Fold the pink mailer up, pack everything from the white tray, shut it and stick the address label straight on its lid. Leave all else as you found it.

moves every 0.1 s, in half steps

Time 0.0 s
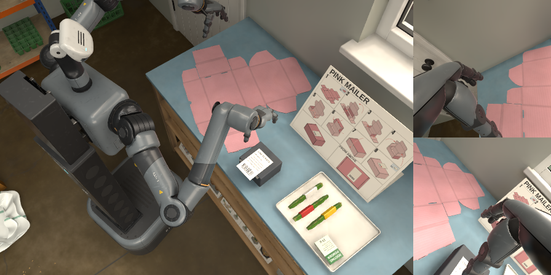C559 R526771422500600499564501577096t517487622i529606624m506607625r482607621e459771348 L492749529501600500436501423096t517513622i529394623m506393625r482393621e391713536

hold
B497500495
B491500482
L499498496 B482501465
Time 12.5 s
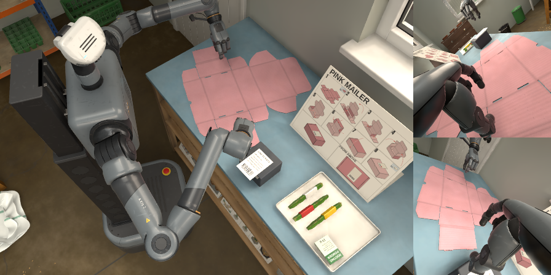C559 R511780420499599514522487597030t517514619i526577617m506544573r487541565e453751318 L496801541508598481463521590029t518485619i526424617m506456573r487459565e401761551

R514534619507458496500t500497499i501503500m500500501r500500501 L513514505t500503499i501497500m500501501r500501501
R515540615507462496500t500497500i501503500m500500501r500500501 L513512505t499503500i500497500m500500501r500500501
R521550610507464496500t499488498i501512502m500500503r500500503 L511512503t499512498i501487501m500500503r500500503
R526564600506468495500i501507500r500500501 L510512502r500500501
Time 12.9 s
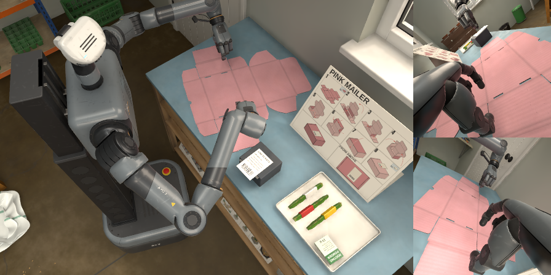C559 R514789442496598518497482598032t517513618i527579617m506544574r487540566e470762338 L498804542508598481463521590031t517487618i527422617m506456574r487460566e404762550

R531572594504470496500 L511510503m500500501
R534576589504472496500 L513510505
R532572583504474496500 L511512503
R518544551503484497500 L506508500
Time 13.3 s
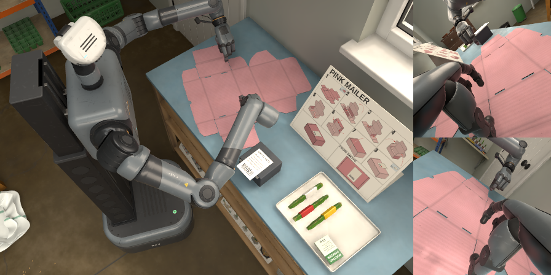C559 R522806463493598520474479594039t517508616i527584617m506544575r487540567e479767360 L501807543508598481463521590039t517491616i527416617m506456575r487460567e407762548

R507514519
R500500500 L500498497
hold
R506504500 L507502502
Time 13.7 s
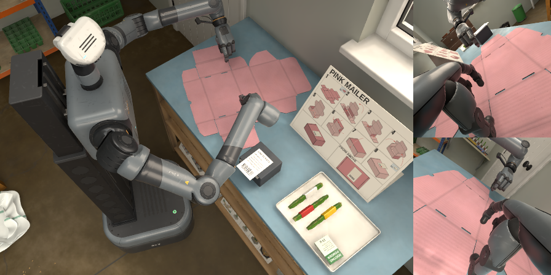C559 R522806463494598520473479594039t517508616i527584617m506544575r487540567e480767363 L501807542508598481463521590039t517491616i527416617m506456575r487460567e408763548

R532522505 L538524514
R555538511 L566542523
R549542511 L559544516
R527534508 L534536504
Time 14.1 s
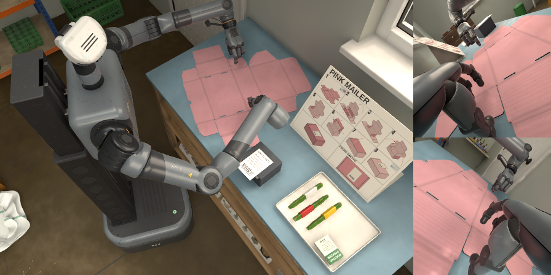C559 R531813465493598520473479594039t517508616i527584617m506544575r487540567e482767371 L511814546507598480463521590039t517491616i527416617m506456575r487460567e422762543

R507526504 L510528502
R499522501 L499522501
R500516500 L499514501
L500514500
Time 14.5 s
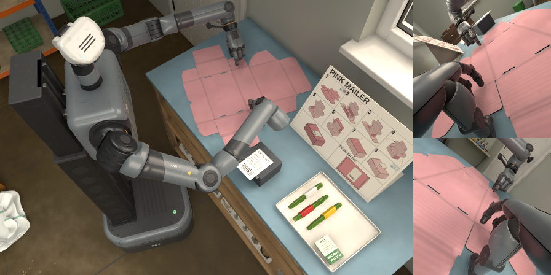C559 R531817466494598520473479594039t517509615i527584617m506544575r487540567e481767374 L512817546508598481463520591037t517490615i527416617m506456575r487460567e425763541

Lt501502501
R500506500
R500506500500500500500
Lt500503501
R501506501 L500512497
R500506508 L502510490t500504502
